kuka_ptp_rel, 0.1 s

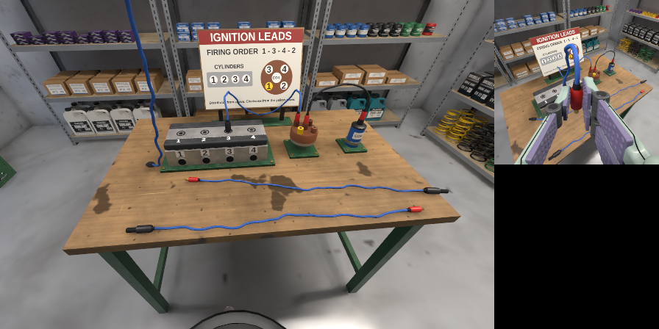R joints -95 107 17 84 47 96 2, 495 181 599, 74 -52 -44, -57 -82 0, 15. Torso joints 603. Base. Head -6 42. Camera 239 -10 540, 74 -8 -66, -11 -99 0

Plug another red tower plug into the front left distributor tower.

PTP_REL {A1 -0.03, A2 -0.08, A3 -0.03, A4 -0.14, A5 -0.01, A6 0.10, A7 0.11}
GRIP(0.4)
SET_base({forward 1.4, left -14.6, turn_left 0.03})
